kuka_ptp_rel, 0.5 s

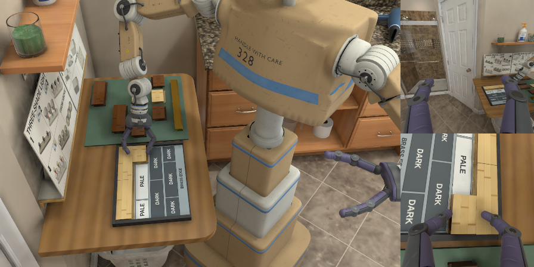R joints 56 65 -105 107 -19 -23 152, 348 -324 35, 37 24 -89, 74 -66 13, 55, tips 0 -37 146, 0 35 146. L joints -3 51 53 113 -75 32 155, 371 377 467, 65 -76 -7, -76 -65 2, 126, tips 0 75 146, 0 -74 147. Torso joints 653. Base. Camera 952 498 1119, -54 -46 -71, -66 75 1

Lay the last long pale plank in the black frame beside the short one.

R: PTP_REL {A1 2.00, A2 12.01, A3 1.13, A4 8.11, A5 -4.78, A6 4.17, A7 -1.59}
R: GRIP(59.0)
R: SET_thumb({thumb_x 0.0, thumb_y -1.6, thumb_z 0.0})
R: SET_index({index_x 0.0, index_y 3.2, index_z 0.0})
L: PTP_REL {A1 -0.07, A2 -0.06, A3 0.18, A4 0.11, A5 -0.07, A6 0.04, A7 0.04}
